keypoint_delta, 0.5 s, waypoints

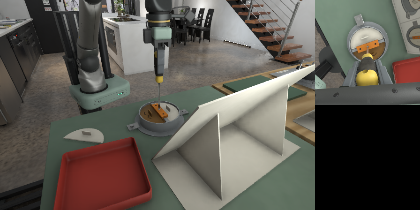R 4 178 519, 0 100 0, 19 0 -98, 33. Base. Camera 388, 0 52 85, 100 1 0

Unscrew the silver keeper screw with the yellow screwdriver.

R499508499476499476525499527
